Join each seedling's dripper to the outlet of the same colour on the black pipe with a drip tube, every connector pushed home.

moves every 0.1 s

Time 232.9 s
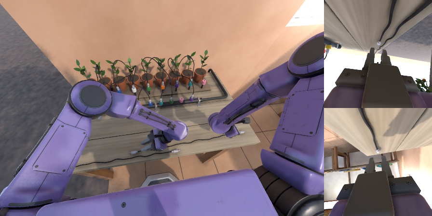C555 R607650320575565513482500598022e586533306 L478650297425564486519500402022e456561301

Le498513502
L499504500500500500500
L500501500
R500500500
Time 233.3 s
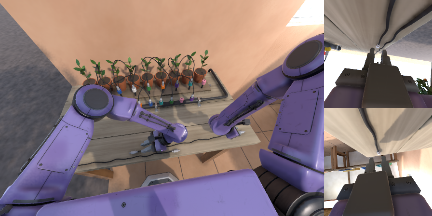C555 R609652320575564513482500598022e587535307 L478653296425564486518500402022e455564301

hold
R505501501 L494501499
R514504503 L484503497500499500500
R523506505501500500500 L474505495e476502504
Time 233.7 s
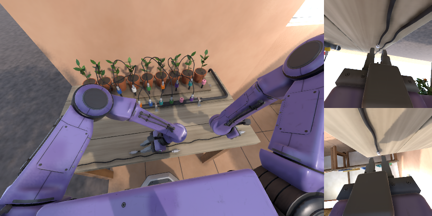C555 R610652320575564513482501598022e587535307 L477653296425564486518500402022e454563301

R528507507 L469506494e472502504
R528509507 L470509494
R524513505 L474513495
R518514503 L481515496
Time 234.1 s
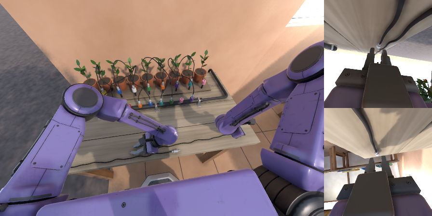C555 R618655322575564514482500598022e592538307 L468655294425564486519500402022e446565302

R511514502e508513503 L488514498
R505511501 L494511499
R502508501 L498508500
R500506500 L500506499
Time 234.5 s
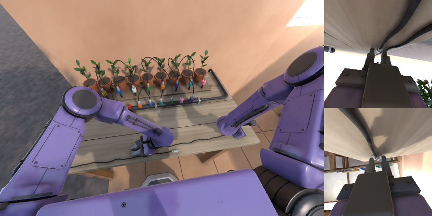C555 R622660323575564514482500598022e594542308 L464660294425564485519500402022e444567303

hold
hold
hold
R500500500500500500478 L500501500500500500478
